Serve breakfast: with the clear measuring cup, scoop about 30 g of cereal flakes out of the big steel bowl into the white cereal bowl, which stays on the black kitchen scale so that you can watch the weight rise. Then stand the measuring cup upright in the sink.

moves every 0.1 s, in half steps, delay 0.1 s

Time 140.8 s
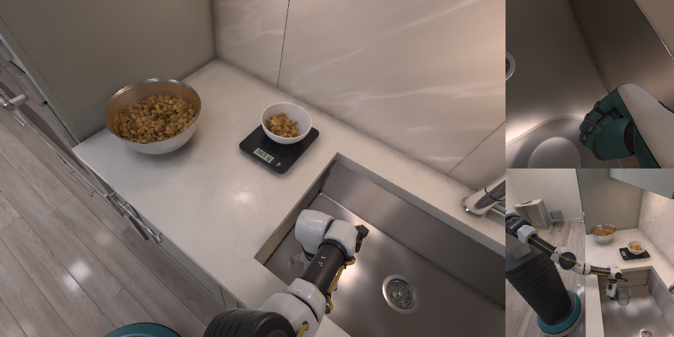C554 R555693298522593530513528405000t515541624i520553625m502550625r489545620l472550609e501604251

R496504498t499534481m503486491
R498504498
R498504498
R496502500m501487492
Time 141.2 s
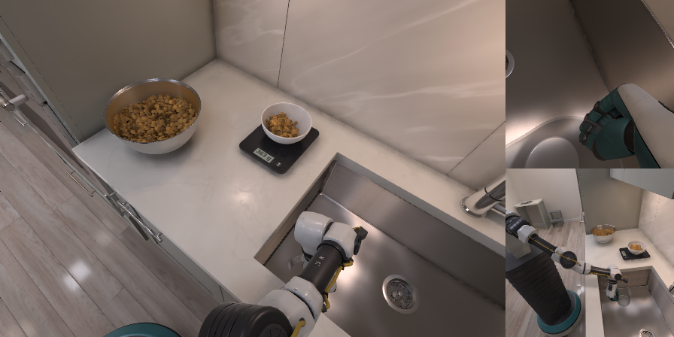C554 R555695298522593530513528405000t515541624i520553625m504551625r489545620l472550609e500604252

R496502498
R496504498m500488493
R496494498i499481490m498491495
hold
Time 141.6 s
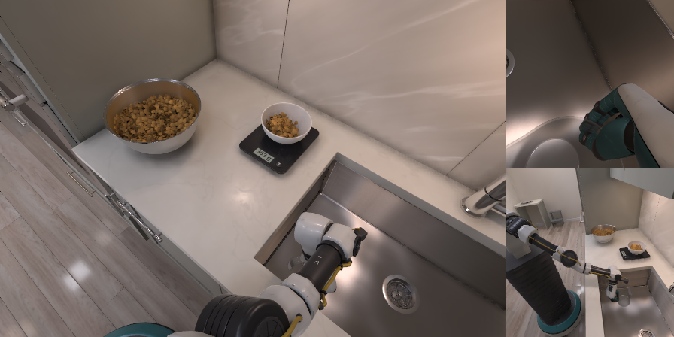C554 R556696298523593530512528405000t515541624i521552625m506552625r489545620l472550609e499604255

Rt499533481m500488493
hold
hold
R494494498
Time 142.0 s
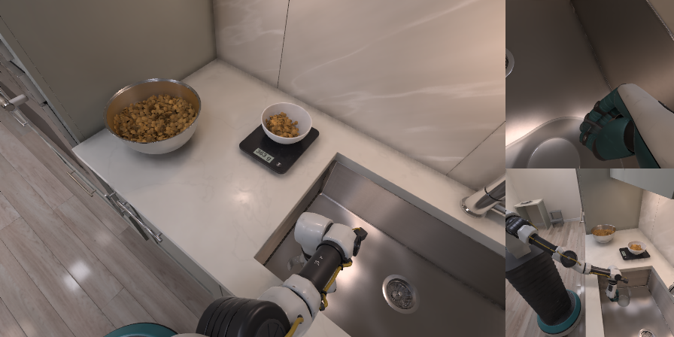C554 R556696298522593530512528405000t514541623i520553625m504552625r489545620l472550609e499604254

R494496498t500530485i499482491r500498499
Rt499514494i500492496m501494497r500499499
Rt500499500i500501500m500501500r500501500
Rt500498500i499503500m500503500r500503500l500503500
